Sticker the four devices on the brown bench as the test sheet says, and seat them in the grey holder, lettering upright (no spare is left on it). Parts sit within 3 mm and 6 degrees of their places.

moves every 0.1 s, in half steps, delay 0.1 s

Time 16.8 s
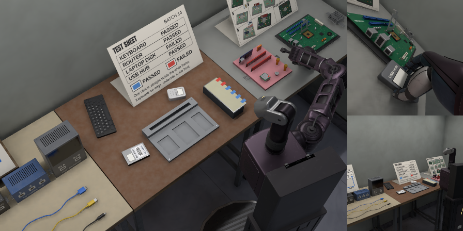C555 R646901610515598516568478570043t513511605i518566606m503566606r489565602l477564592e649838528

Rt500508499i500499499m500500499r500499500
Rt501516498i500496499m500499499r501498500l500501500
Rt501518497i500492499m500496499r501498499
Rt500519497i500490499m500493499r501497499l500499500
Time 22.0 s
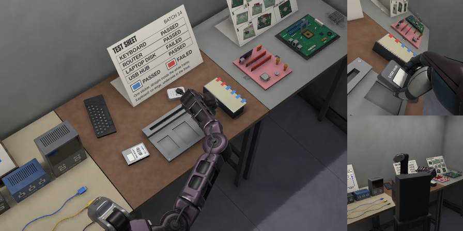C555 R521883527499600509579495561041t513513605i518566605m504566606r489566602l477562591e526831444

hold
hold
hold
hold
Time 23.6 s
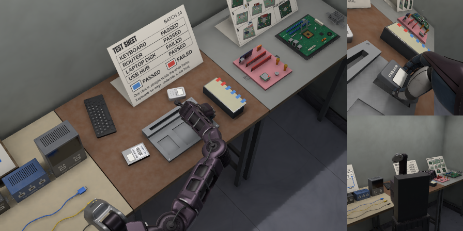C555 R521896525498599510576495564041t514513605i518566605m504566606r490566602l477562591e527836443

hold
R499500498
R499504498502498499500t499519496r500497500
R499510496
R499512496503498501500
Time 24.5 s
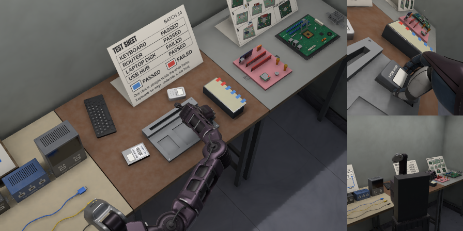C555 R521899524497599511576495565041t513513605i518566605m504566606r489566602l477562591e528837442

R500504494494500502500
R502506499490500502500
R501510502487500498500
R498508501490500495500
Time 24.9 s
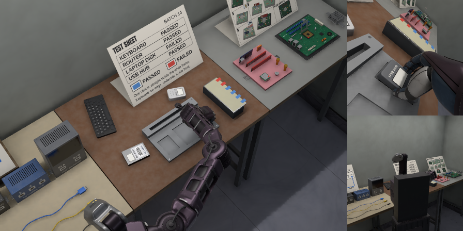C555 R521901524497600506575499566041t513513605i518566605m504566606r489566602l477562591e527837443

R500504500494500496500
R499500498
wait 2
Rt500512498i499494499m500496499r500498500
Rt500502500i500499500m500499500r500499500
Rt500498500i500502500m500502500r500502500l500502500
Rt500497500i500504500m500504500r500504500l500504500
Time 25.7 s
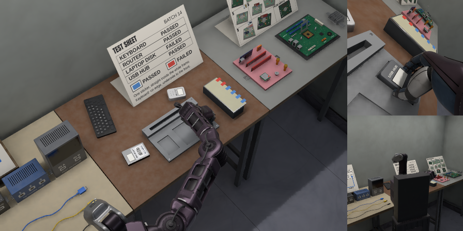C555 R521901524499600503575499566043t514511605i518567606m504566605r489566603l477562592e525838444

Rt500493500i500508500m500509500r500508500l500510500
Rt499490500i500508500m500511500r500509500l501512500
Rt499493500m499511500
Rt499497500m499508500
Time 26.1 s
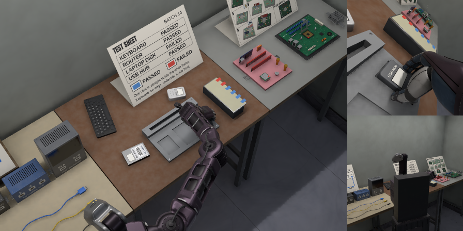C555 R521901524499600503576499566061t513502605i518575606m504576605r489575603l477575592e525838444

Rt500501500m499505500l500502499
R499498498
R499494498i499500500m500501500
R499484498t500508500i499496500m500497500
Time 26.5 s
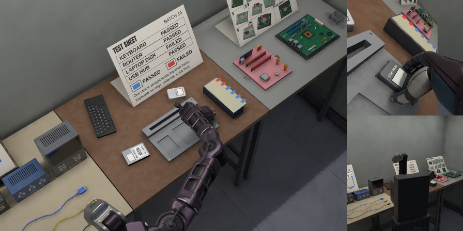C555 R521901524499600503575499566063t513503605i518576606m503581605r489576603l478575592e525838444

R499472496t501515500i499492500m500494500l499503499
R499460496t500499500i500501500m500498500
R499462496i500503500m500498500
R497474499
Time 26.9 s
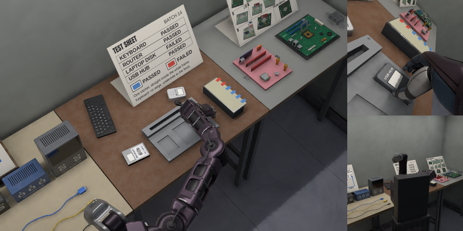C555 R521895524498600503576499566057t513506605i517575606m503577605r489576603l477576591e526835443

hold
hold
hold
R492480495500496500500t500495500i500505500m500504500r500504500l500505498
R480464486500490500500t500488499i500510500m500512500r500512500l499510495
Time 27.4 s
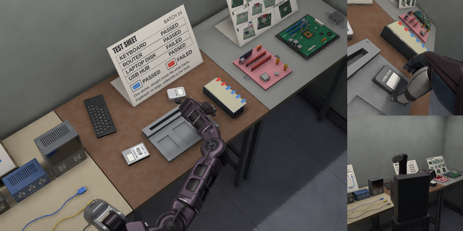C555 R521894524498600503575499566060t513503605i517575606m503576605r489576603l477576591e526835443

R448464468499472498500
R415482448499454498500i500506499l499508496
R389496436499440498500i500503499
R381500431497436499500e524490483
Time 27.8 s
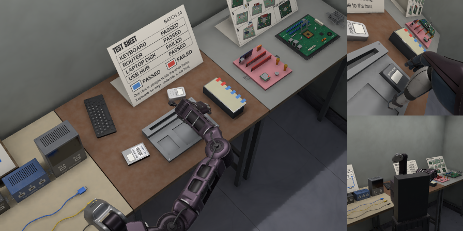C555 R510889518499600503560498580081t513492604i517585606m503588605r489588603l477584588e532832439

R380500429497436499500l500502499e515490488
R378500428497434499500e503490497
R378500428497434499500
R377500430497434499500
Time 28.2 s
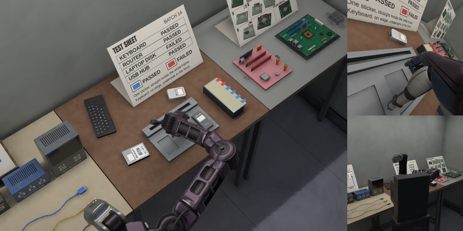C555 R487889505500600502523498597081t513491604i517586605m503588605r489588603l477586587e533830438

R377500430498434501500
R378500429498434501500
R384500432497438499500
R390500438497442499500e461490523
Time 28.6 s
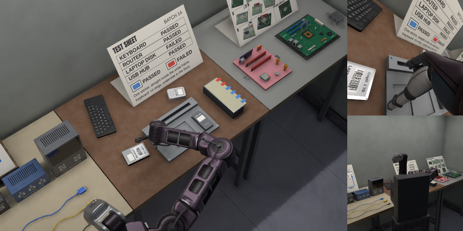C555 R462889491500600501476499597081t513491604i517586605m503588605r489588603l477587586e529829441

R411500449497454499500e466490519
R438500463498466501500e473488512
R469500479e485494505
R486498490501492502500e496498501
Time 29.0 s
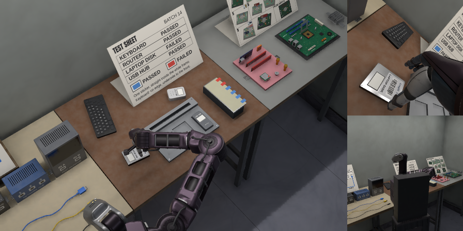C555 R450889484501600500454501589081t513491604i517586605m503588605r489588603l477587586e523827444

Re500500500
hold
hold
hold
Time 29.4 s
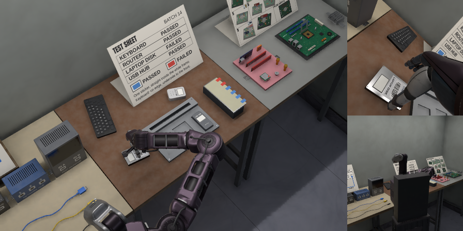C555 R449889483500600500452500588081t513491604i517586605m503588605r489588603l477587586e523827444

R500520500
R502540499
R502558499
R499556498500502500500
R499550498
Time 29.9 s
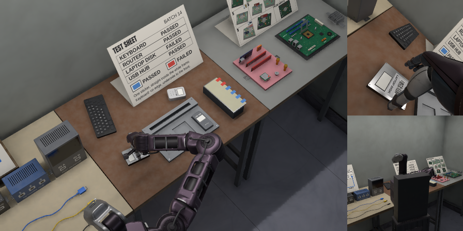C555 R449897484500600500453500588081t513491604i517586605m503588605r489588603l477587586e522832445

R499540498
R499524498500500500500
hold
hold
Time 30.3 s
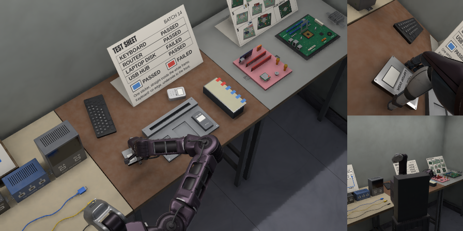C555 R449904484500600500453500588081t513491604i517586605m503588605r489588603l477587586e521835446

hold
Rt500514501i500490500m500488500r500489500l500491504
hold
Rt500513500m500488500r500490499l500492504
Rt500500501i500503500m500501500r500497499l500498501
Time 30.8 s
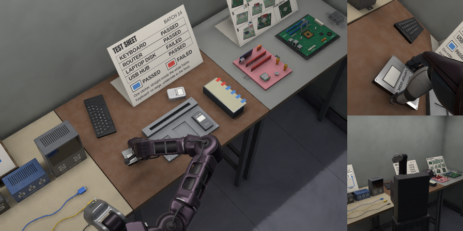C555 R449904484500600500453500588066t513499604i517578605m503578605r489578602l476578590e521835446

Rt500509501i500500501m500501500r501500500
Rt500517501i500495501m500499500r500498500
Rt500519500i500493501m500497500r500497500
Ri500492501m500494500l500499500
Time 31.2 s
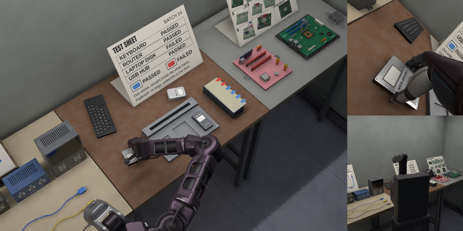C555 R449904484500600500453500588066t513502605i517580606m503580605r489580602l476578591e521835446

Ri500491501m500493500
Rr500495501
hold
R499494498
R499474496500502500500t499517500r501497500
R499452496500510500500
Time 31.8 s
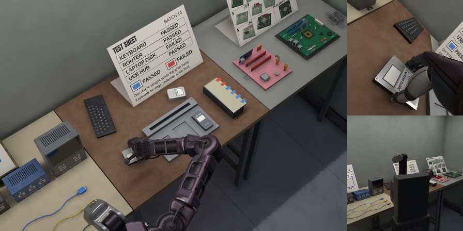C555 R449903484500600500453501588065t513501605i517579606m503579605r489579602l476577591e521834446

R500444489500534500500
R502452482500560500500
R501464478501576502500e462472514
R501472478501580502500e444454516
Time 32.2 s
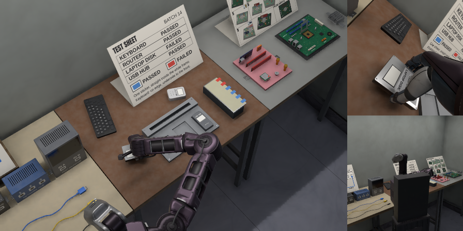C555 R449894481499600499483500599065t513501605i517579606m503579605r490579602l476577591e518830447

R503476478501580504500e435438513
R503476478501582504500e424428508
R503476478502582506500e422420501
R503476478503582509500e421418493
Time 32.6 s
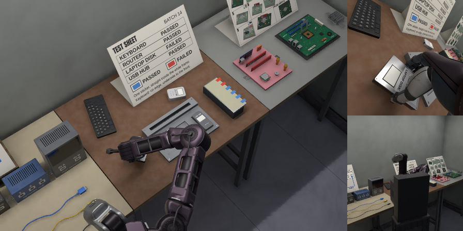C555 R450890477496600501535500594065t513501605i517579606m503579605r490579602l476577591e505818449

R504478477502580512500e429430487
R505478479503580514500e439440484
R503482480502580516500e444446482
R503486480501580519500e448448479
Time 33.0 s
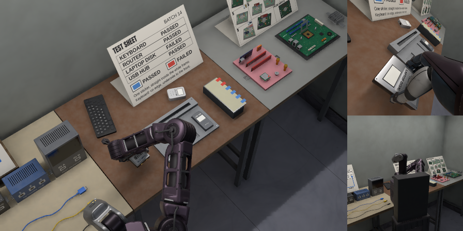C555 R450886474488599507576504564065t513501605i517579606m503579605r490579602l476577591e493806446

R501490480499578522500e456454478
R501492480500576523500e477472485
R502494482498576524500e498492494
R502498482494576525500e516504503
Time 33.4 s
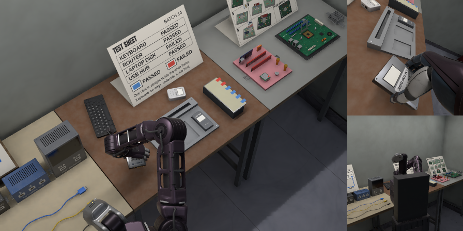C555 R451885471479597515596518519065t513501605i517579606m503579605r490579602l476577591e488800443

R500498483491576527500e523510504
R498500482488576526500
R498498484485574523500
R497498486482574521500
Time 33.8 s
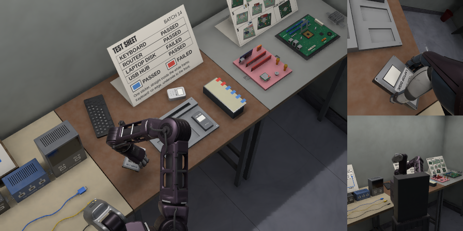C555 R450885468472594521589533470065t513501605i517579606m503579605r490579602l476577591e493802444

R495498487478574516500
R495498487475574513500
R493498488473574508500
R494498489472574506500
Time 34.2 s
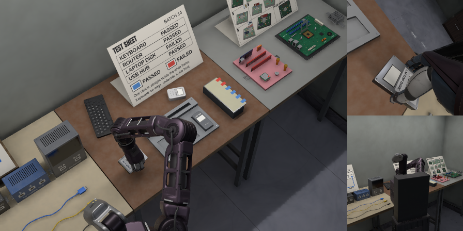C555 R450885466473594520560533427065t513501605i517579606m503579605r490579602l476577591e497806446

R492498490470574500500
R493498492471574498500
R491498493472574493500
R491498493471574491500
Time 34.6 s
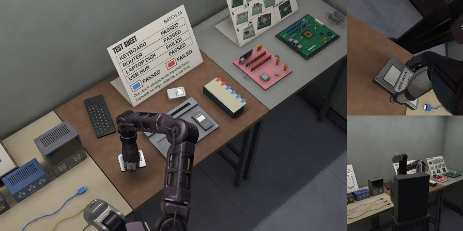C555 R449885465483598513518516403065t513501605i517579606m503579605r490579602l476577591e498811448

R491500493472574489500
R491502493474574486500
R491504493477574485500e521522505
R489506493482576485500e536530504
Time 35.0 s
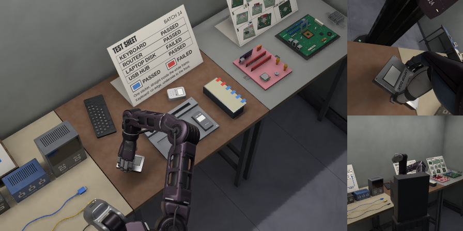C555 R447886464495600501470499405065t513501605i517579606m503579605r490579602l476577591e500815449

R489508493486576486500e551536500
R491510493489574487500e556536497
R493508494492564490500e551528494
R493506494495548493500t499517500m501495500r500496500e538522494
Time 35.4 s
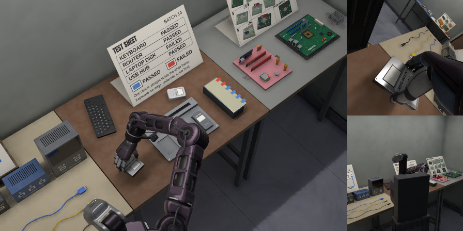C555 R446888463502600493430497429065t513501605i517579606m503579605r490579602l476577591e509821449

R496500495499528496500
hold
R499498498
R499498498501500502500
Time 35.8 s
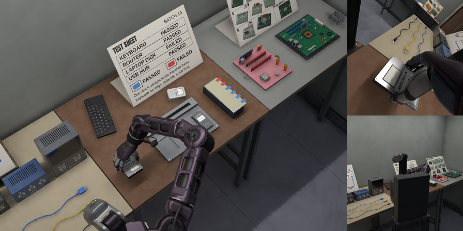C555 R446888462503600492421497439065t513501605i518579606m503579605r490579602l476577591e512822448

hold
hold
B501498500
B502491500
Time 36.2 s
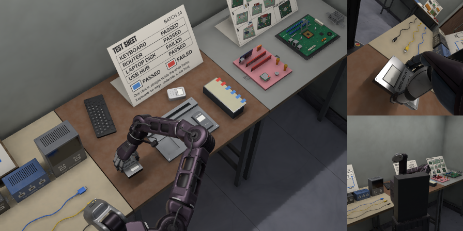C555 R446888462502600493421497439065t513501605i518579606m503579605r490579602l476577591e513822448

B505481501
B507470501
B510460502
B512452502
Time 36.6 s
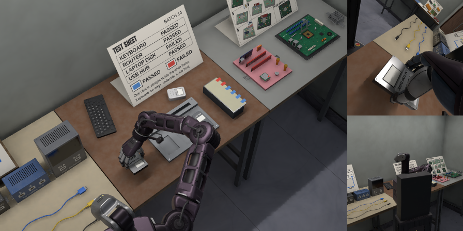C555 R454888469502600493421497438065t513501605i518579606m503579605r490579602l476577591e521822455

B514445502
B515441502
B516438502
B516436502
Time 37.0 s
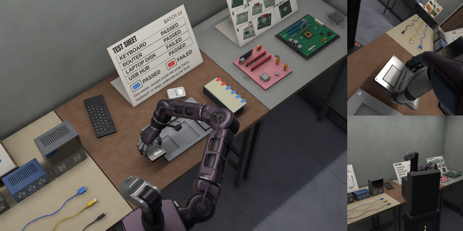C555 R473888484502600493422497438065t513501605i518579606m503579605r490579602l476577591e540822470

B516438502
B515440502
B514445502
B513450502
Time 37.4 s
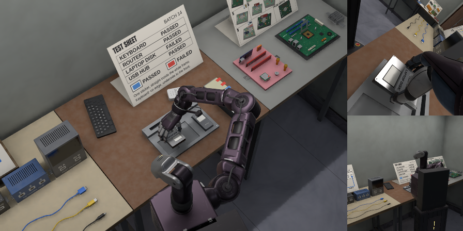C555 R492888500502600492422497437065t513501605i518579606m503579605r490579602l476577591e559822486

B511459502
R497498497 B508468501
B506477501
B503487501
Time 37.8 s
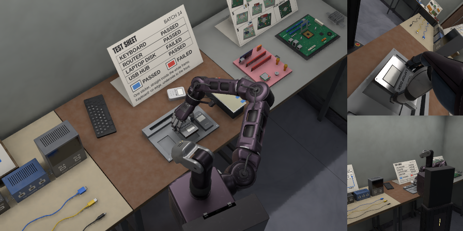C555 R503888509502600492422497437065t513501605i518579606m503579605r490579602l476577591e570822496

hold
hold
hold
hold
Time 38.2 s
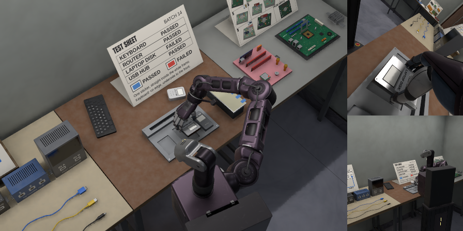C555 R503888509502600493422497437065t513501605i518579606m503579605r490579602l476577591e571822496

hold
hold
hold
R499500496
R495516493
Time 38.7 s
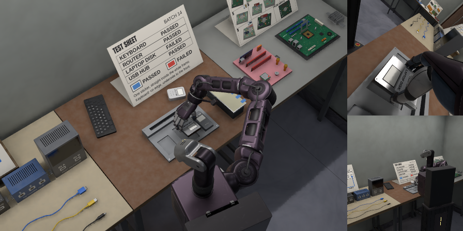C555 R504888509502600493422497437065t513501605i518579606m503579605r490579602l476577591e571822496

R493532488498500501500
R494542489
R495538493
R499524496
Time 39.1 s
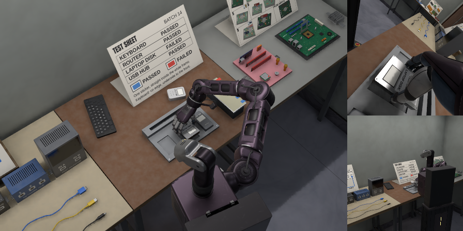C555 R503895508502600491422496437065t513501605i518579606m504579605r490579602l476577591e570826497

R499510498
R499500498
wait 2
R499500498
R499504498
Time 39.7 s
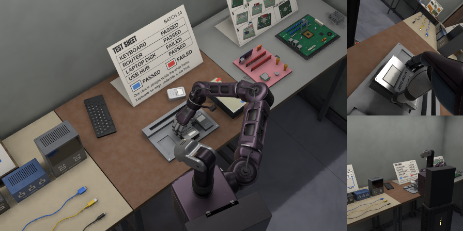C555 R503897508502600492422496437065t513501605i518579606m504579605r490579602l476577591e569827498

R499508498
R499510498
R499512498
R498508501
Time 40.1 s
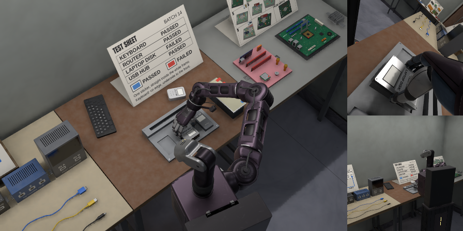C555 R503899508502600491422496437065t513501605i518579606m504579605r490579602l476577591e569828498

R498504505503500501500
R498504505504500501500
R498506501508500499500
R499508496511500500500e510508498
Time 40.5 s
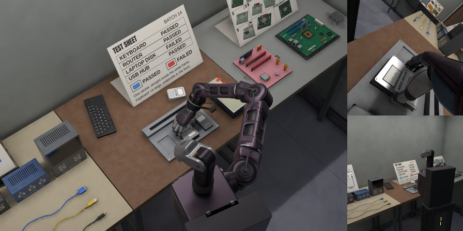C555 R503900509501600493422497437065t513501605i518579606m504579605r490579602l476577591e569829498

R498508494512500504500e519510495
hold
hold
R498498501497500497500
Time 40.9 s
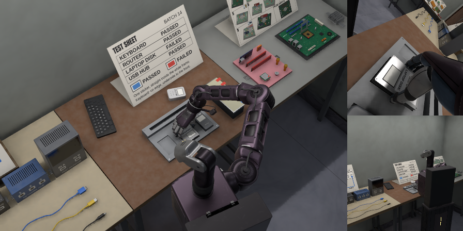C555 R503901509500600499422499437065t513501605i518579606m504579605r490579602l476577591e571830497

hold
hold
hold
hold
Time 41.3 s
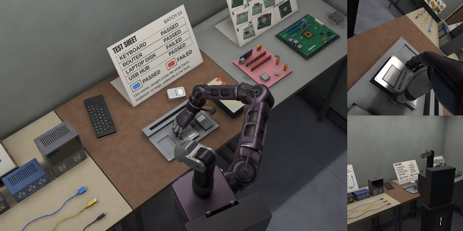C555 R503901509501600498422499437065t513501605i518579606m504579605r490579602l476577591e570830498

hold
R499500498497500499500t500510500i500496500m499497500r500498500
Rt500501500i500499500m500499500r500499500
Rt500498500i500502500m500502500r500502500l500501500
Rt500496500i500504500m500504500r500504500l500502500
R499498498t500494500i500504500m500509500r500509500l500507497
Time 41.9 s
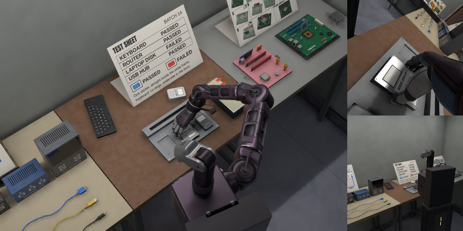C555 R503901509501600496422499437069t513499605i518580606m504580605r490580602l476578591e570830498

Rt500492499i500505499m500509500l500509496
Rt500495499m500506500l500506497
Ri500503499m500501500l500505497
Rm500499500
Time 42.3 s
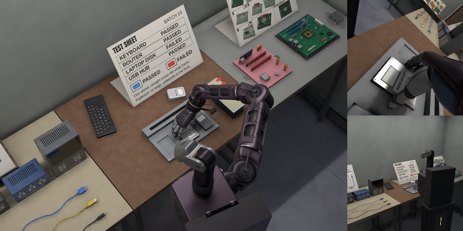C555 R503901509501600496422499437081t513492604i518586605m503589605r490588602l477585588e570830498

hold
R499494498
R499484498
R499472498
R499462498
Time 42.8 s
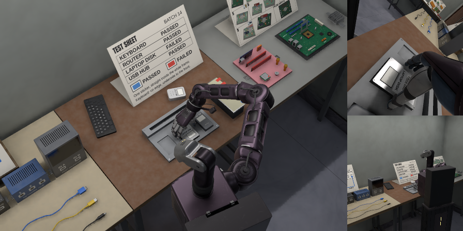C555 R503899509501600496422499437081t513492604i518587605m503588605r490588602l477584588e570829498

R499462498
hold
hold
hold
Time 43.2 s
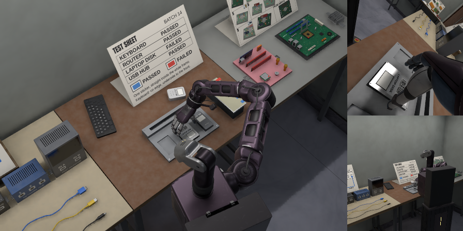C555 R503894509501600496422499437081t513492604i518587605m503588605r490588602l477584588e571826497

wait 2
R498478501501504504500t499506501i500494501m500495500r500494500l499498501
R498458507502508512500
R497450522502522529500m500495500r500494500
R496460536502534546500i500499500m500499500
